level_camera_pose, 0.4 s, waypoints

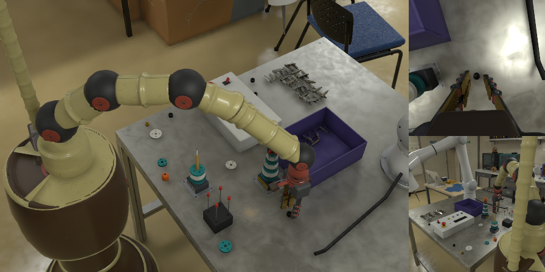R 282 1458 974, 0 100 0, 39 0 -92, 35. Base. Camera 1498, 0 74 67, 100 1 0
R571865494500600500539500408035 B500500500

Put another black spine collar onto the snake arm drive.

R570866494
